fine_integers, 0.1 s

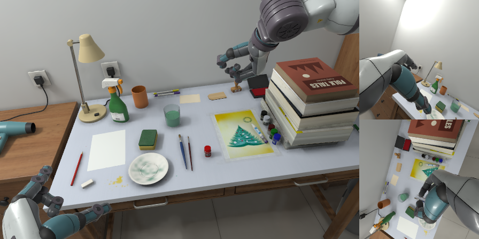R 663 -390 355, 85 21 -49, -31 -56 -77, 3, tips 24 42 134, 27 75 135, 9 54 93. L 689 126 326, 43 -79 -43, -87 -23 -43, 83, tips 21 14 152, 22 -126 154, 8 -54 93. Camera 327 188 713, 53 -57 -63, -77 -63 -8
66331,-39006,35512,-20771,9338,-10515,260,2436,4174,13367,2673,7515,13501,854,5434,9337,68868,12553,32559,17126,-17199,14636,8331,2138,1375,15186,2179,-12555,15406,846,-5435,9291

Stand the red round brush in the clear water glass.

67142,-36486,31731,-18248,12285,-8986,287,2418,4123,13344,2665,7536,13511,853,5421,9334,68880,12536,32543,17107,-17194,14640,8388,2133,1348,15195,2160,-12950,15254,838,-5427,9336
